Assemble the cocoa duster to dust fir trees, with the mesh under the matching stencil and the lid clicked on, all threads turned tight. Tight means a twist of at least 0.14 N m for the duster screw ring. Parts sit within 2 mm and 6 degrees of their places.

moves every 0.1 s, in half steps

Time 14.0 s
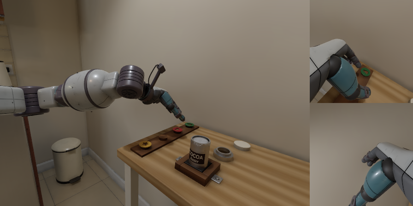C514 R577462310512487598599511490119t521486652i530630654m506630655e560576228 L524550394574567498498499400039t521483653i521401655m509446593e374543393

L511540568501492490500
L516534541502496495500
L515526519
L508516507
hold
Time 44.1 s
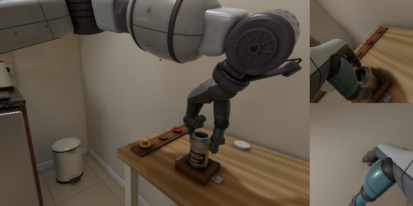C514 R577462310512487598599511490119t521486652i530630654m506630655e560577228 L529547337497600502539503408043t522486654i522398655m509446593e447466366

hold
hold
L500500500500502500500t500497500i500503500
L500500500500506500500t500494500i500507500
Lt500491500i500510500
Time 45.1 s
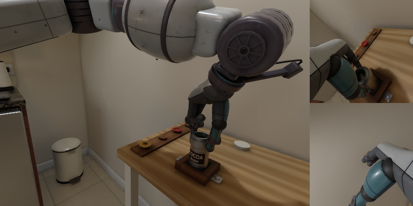C514 R577462310512487598599511490119t521486652i530630654m506630655e560577228 L529547337497600503524503403032t521478653i522406654m509446589e445465366

L499498498500568500500t502480497i503520497m500500496
L500500500500586500500m500500496e432492538
L498500501500594500500m500500496
L498500501500596500500m500500496e405514556
L498502501498596501500e401524556
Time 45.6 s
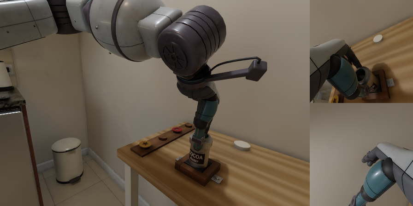C514 R577462310512487598599511490119t521486652i530630654m506630655e560577228 L529547337499600505446503416031t522478653i522407654m509446583e427464377

L498502501497596499500m500500496
L498502501497594499500e401538549
L498502501497592499500
L500502500497584499500m500498499e431528528
L500502500497574499500e448518518
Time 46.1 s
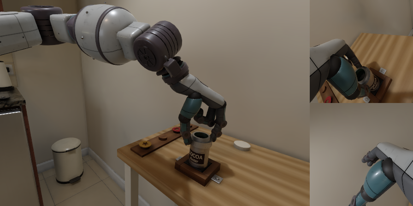C514 R577462310512487598599511490119t521486652i530630654m506630655e560577228 L529547337502600504403503477032t522478653i522407654m509445579e405472388

L500502500497568499500
L501502502497566502500
L501502502497564502500
L500504500497562502500
L500504500498562501500e512562514
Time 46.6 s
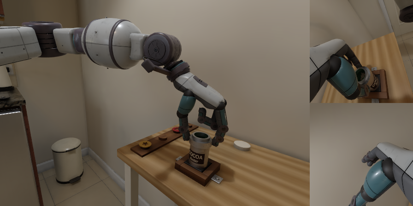C514 R577462310512487598599511490119t521486652i530630654m506630655e560576228 L529547337504600502410503543032t522478653i522407654m509444579e400483392

L500504500498564501500
L502504499497568504500
L502504499498576505500e556560498
L502504499500582504500
L502504499499580503500e576542485
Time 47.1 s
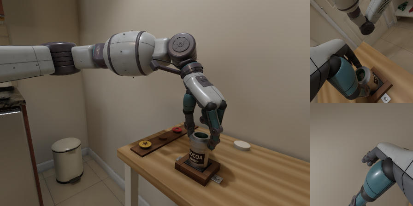C514 R577462310512487598599511489119t521486652i530630654m506630655e560576228 L529547337504600499452503588032t522478653i522407654m509444579e411499393

L502504499500574504500
L501504497500562504500
L501504497500550504500e557506479
L499504498502542503500
L499504498502536503500
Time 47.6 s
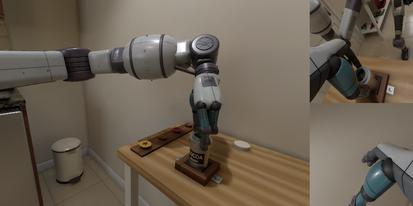C514 R577462310512487598599511489119t521486652i530630654m506630655e560576228 L529547337503600496508503600033t522479653i522407654m509444579e427504388

L499504498502534503500
L502504499502532503500e534496483
L502504499502532503500e531482482
L499504498502532503500
L499504498501532502500e536492482
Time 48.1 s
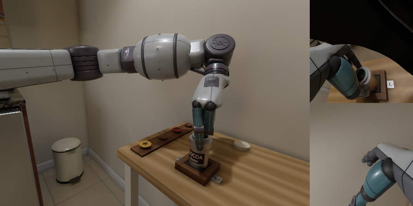C514 R577462309512487598599511489119t521486652i530630654m506630655e560577228 L529547337501600496537503593033t523479653i522407654m509444579e436503384

L499504498501534502500
L499504498504534503500t499480497
L499504498504534503500
L499504498501532502500
L500504500501532502500t497479497e525498484
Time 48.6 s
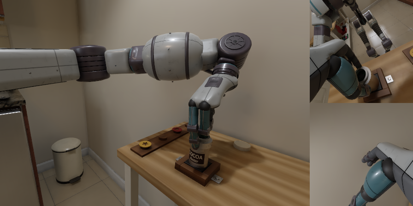C514 R577462309512487598599511489119t521486652i530630654m506630655e560577228 L529547337500600496561503579033t524479653i522407654m509444579e443503379

L500504500501522502500
hold
Lt493480496
hold
L500500500500500500500
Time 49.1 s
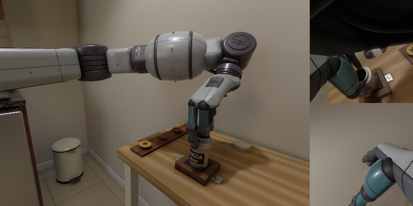C514 R577462310512487598599511490119t521486652i530630654m506630655e560577228 L530547337500600496567503574033t526479654i522407654m509444579e445502378

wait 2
Lt492480496
Lt495482497i503518497
L498502501t496492499i501508499
L497504499501502502500t500501500i500499500
L497504499501500502500
Li500499500
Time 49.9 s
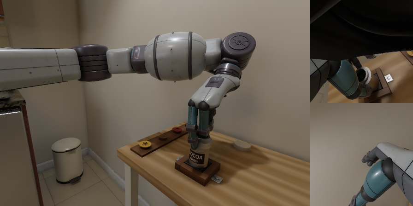C514 R577462310512487598599511490119t521486652i530630654m506630655e560577228 L529547337499600497566503575036t526481654i521406654m509444579e445502378

L500502500500500500500t500499500i500499500
Lt500501500i500498500
L501488502t499505500i500494500m500501502
L504472503t497509500i500491500m500501507
L509460508500486500500t496507500i500493500m500502509e499476498
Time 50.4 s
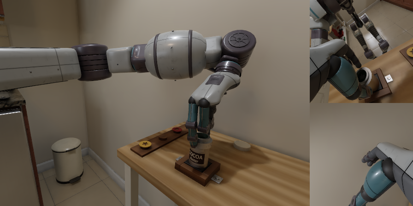C514 R577462310512487598599511490119t521486652i530630654m506630655e560577228 L529545337499600497566503575040t526484654i521401655m509445580e445501378

L516458516502466499500t497503500m500501509e487472505
L522464527502440499500m500500507e466478517
L525478532499418498500t499499500e448490529
L527488535501406497500e433488536
L526494534501402497500m500500501e420490538
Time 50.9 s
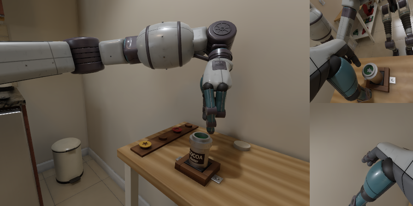C514 R577462310512487598599511490119t521486652i530630654m506630655e560577228 L536537344500600499512501599047t522488654i521396654m509446592e436496383

L526498529500400496500e415484536
L526502529499398494500e409476533
L522502527501400493500e415464525
L519504526502404495500e425452514
L519504521502412495500e444436502
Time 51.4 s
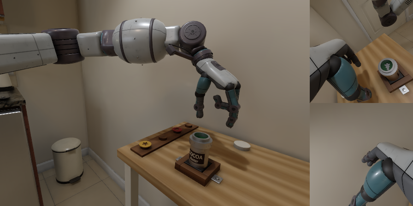C514 R577462310512487598599511490119t521486652i530630654m506630655e560577228 L543537352501600501427500568047t522488654i521396654m509446593e415487389

L517506518502424495500e457428492
L516506516502430495500e474422482
L514508517500432496500e490418474
L513508515503434496500
L513508515503434496500
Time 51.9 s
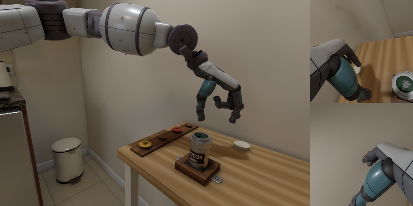C514 R577462310512487598599511490119t521486652i530630654m506630655e560577228 L547539357501600502400501507047t522488654i521396654m509446593e411466383

L515510514501432497500e522468478
L517512518495428496500e527524503
L519518521492424493500e531564519
L519520526486416487500e532596528
L518524529480410481500e530582520
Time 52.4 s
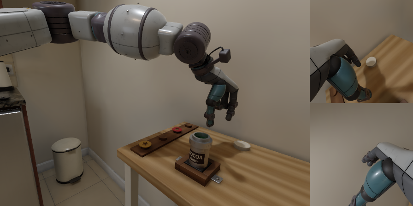C514 R577462310512487598599511490119t521486652i530630654m506630655e560577228 L552542362506600496419502441047t522488654i521396654m509446593e418474385

L518528531476412470500e519558513
L518530529475420459500e509548511
Re500504500 L520544532472446447500e478578526
L528554537472476433500e443616541
L529558534475496436500e438626537
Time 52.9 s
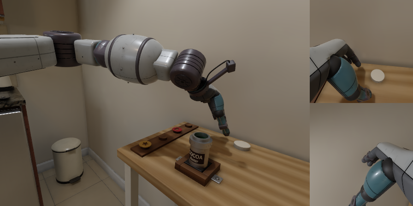C514 R577462309512487598599511490119t521486652i530630654m506630655e560577228 L560552370551585483467501406047t522488654i521396654m509446593e415494391

L526554522479502447500e455618523
L523542508486502462500e472596511
L518532499491502475500e490568503
L510518497497500486500
hold
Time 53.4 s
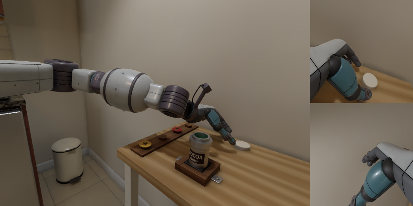C514 R577462309512487598599511490119t521486652i530630654m506630655e560577228 L566561373573563474467500406047t522488654i521396654m509446593e409516394

L500500500
hold
hold
hold
L512508498t500498500i500503500
L524514493t500496500i500505500
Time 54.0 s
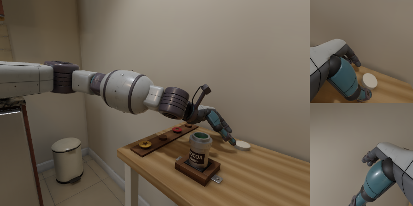C514 R577462310512487598599511490119t521486652i530630654m506630655e560577228 L567561373574562474467500406046t522488654i521397654m509446593e410517394

L530518492
L530518492t500500499i500501500
L527518491t500496500i501504500m500500499e527508491
L521516493t499500500i500501500m500500501e521506493
L517512493t500498500i500502500m500500501e519504494
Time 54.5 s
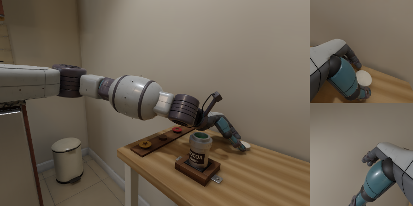C514 R577462310512487598599511490119t521486652i530630654m506630655e560576228 L575566370574562474467500406039t522483653i522402655m509446592e417520391

L511512496i500498500e511506496
hold
L502502499i500499500
hold
Lt499500500
Lt498501500
hold
Lt499497500i500503500
Lt499493500i500507500
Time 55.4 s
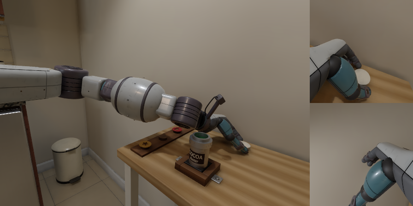C514 R577462310512487598599511490119t521486652i530630654m506630655e560577228 L576567370574562474467500406039t522483653i522402654m509446593e419520391

Lt499490500i500510500
Lt499498500i500501500m500500499
Lt499496499i500504499m500500497
Lt499493499i501507499m500501496
L500492500t499492499i501508499m500501496
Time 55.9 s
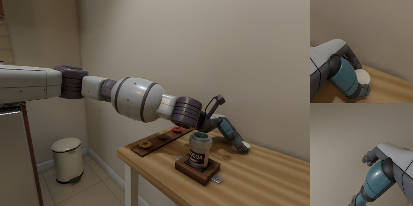C514 R577462310512487598599511490119t521486652i530630654m506630655e560577228 L576567370574562474467500406029t522477653i522408654m509446590e419520391

L497476499t499491499i501508499m500500496
L489456492t500490499i501509499m500500496
L480442484m500500496e485464506
L466432476500498500500t501491499m500500496e477454508
L450426464501496502500m500500496e471452510
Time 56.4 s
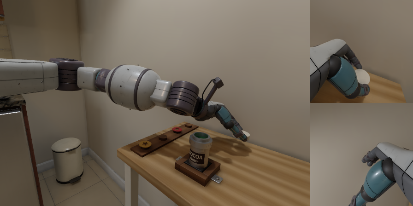C514 R577462310512487598599511490119t521486652i530630654m506630655e560577228 L570553366574562475468501405029t521476653i522408654m509446584e415513392

L438428455501496506500e472448507
L432430449503496514500t502491499m500500497e472430504
L431436447505496520500e483424498
L434446448507496524500m500499498e492422493
L441458453506498522500e494434494
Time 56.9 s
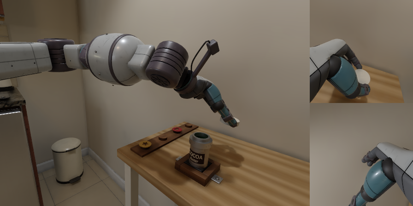C514 R577462309512487598599511490119t521486652i530630654m506630655e560577228 L552537352566573481472501404029t522476653i522408654m509445580e409496393

L451468461503498517500m500498499e494454494
Re500500500 L461482471502500512500e495468496
L472492479502500508500e496482497
L483500487e499494498
Le499492498
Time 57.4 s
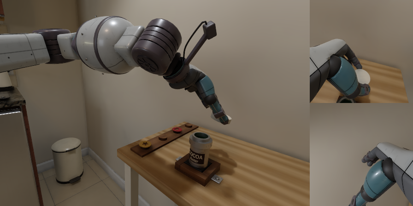C514 R577462310512487598599511490119t521486652i530630654m506630655e560577228 L543533346560578483473501404030t522476653i522408654m509444579e408488392

hold
L500498500
hold
L495502496
L486506487
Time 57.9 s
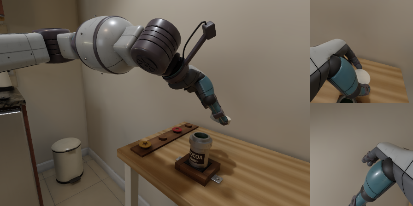C514 R577462310512487598599511490119t521486652i530630654m506630655e560577229 L542534345560578483473500404030t522476653i522408654m509444579e407488392

L475510480498500501500
L470512476
L468514476e489504504
L469516478e489498501
L470516480
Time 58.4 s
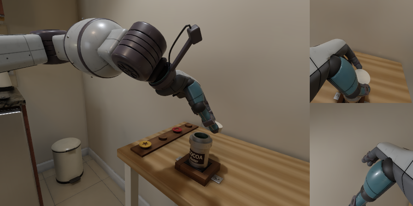C514 R577462310512487598599511490119t521486652i530630654m506630655e560577228 L534537339560578483473500404030t522476653i522408654m509444579e405489392

L473516485498500501500
L477512492
L482514496
L486510499
L489506501
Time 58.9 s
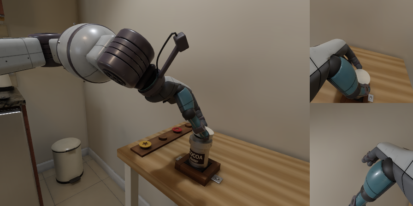C514 R577462310512487598599511490119t521486652i530630654m506630655e561577229 L529540338560578482473499404030t522476653i522408654m509444579e402492394

L492504502
L495504503499500498500
L497506502497500490500
L496508500495500482500e474528508
Re495500496 L494510501493500476500e466538510
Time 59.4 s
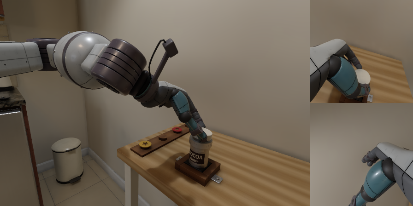C514 R577461310512487598599511490119t521486652i530630654m506630655e560576228 L528541338567572480473499404030t523476653i522408654m509444579e398496395

L494512501493500472500e465548511
L494516501493500479500e469552510
Le484524504
hold
L501498497501500497500
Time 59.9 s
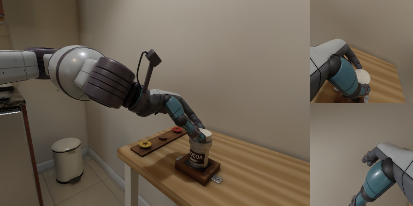C514 R577462310512487598599511490119t521486652i530630654m506630655e560576228 L527543338575562478473499404030t523476653i522408654m509444579e392504396

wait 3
Lt500494499i500505499
Lt500499500i500501500
Lt500501500i500499500
hold
Lt500501500i500499500
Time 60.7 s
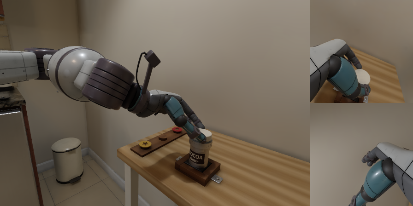C514 R577462310512487598599511490119t521486652i530630654m506630655e560577228 L527543338575562478473499404032t522478653i522407655m509444579e392504396

Lt500501500i500499500
Lt500504500i500496500
Lt500505500i500496500m500501506
Lm500502509
Lt499501500m500502509
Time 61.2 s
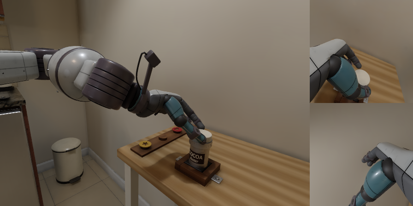C514 R577462310512487598599511490119t521486652i530630654m506630655e560577228 L527543338575562478473499404038t522482653i522403654m509445584e392504396

L500496500501500502500m500500507
L501486502m500500505
L502476508501500506500
L506472519503500510500e496460497
L510474531504500511500m500500501
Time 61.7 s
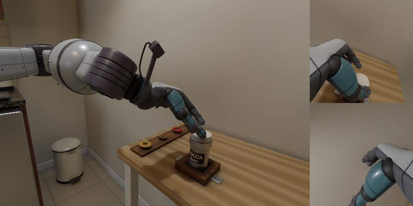C514 R577462310512487598599511490119t521486652i530630654m506630655e560577228 L528539340573565479473499404037t521482653i521402654m509446592e392499396

L512488537504500511500
L509500536503500510500
L507508528
L504508519502500503500
L502504508
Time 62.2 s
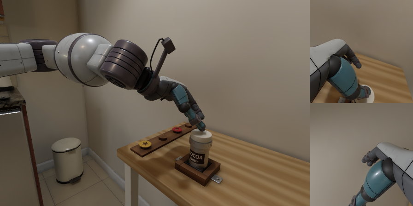C514 R577462310512487598599511490119t521486652i530630654m506630655e560577228 L530538348568570480472500404037t521482653i522402654m509446593e391497396

L501500502
hold
hold
L500502500
L500506500e500498500
L500510500
